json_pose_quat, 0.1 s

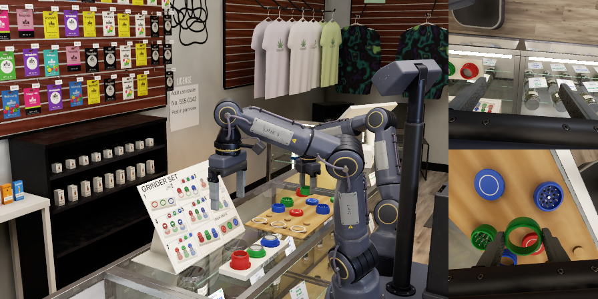R 456 -354 101, 0 0 -100, -88 47 -1, 55. L 309 471 323, 0 0 -100, 0 100 0, 110. Base. Camera -368 1510 748, 54 -81 -23, -83 -55 0
{"right": {"position": [0.456, -0.354, 0.101], "rotation": [0.001, -0.513, 0.859, -0.003], "gripper": 0.055}, "left": {"position": [0.309, 0.471, 0.323], "rotation": [0.001, 0.000, -1.000, -0.001], "gripper": 0.110}, "base": [0.000, 0.000, 0.000]}

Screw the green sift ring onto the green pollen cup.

{"right": {"position": [0.449, -0.284, 0.102], "rotation": [0.000, -0.684, 0.730, -0.001], "gripper": 0.045}, "left": {"position": [0.309, 0.471, 0.324], "rotation": [0.001, 0.000, -1.000, 0.000]}}
